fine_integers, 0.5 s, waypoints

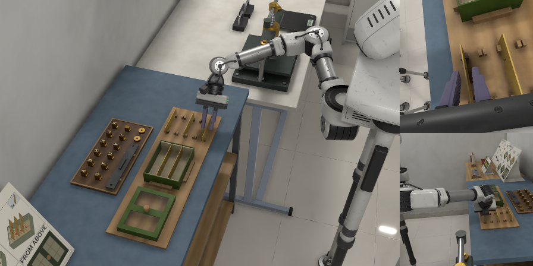R 694 0 44, -5 60 -80, 100 8 -1, 21. Camera 212 1261 1314, 27 -67 -70, -93 -38 0
69374,-18,4398,-17648,-19059,-5895,2051

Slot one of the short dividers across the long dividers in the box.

69409,4,4232,-17654,-19072,-5903,0
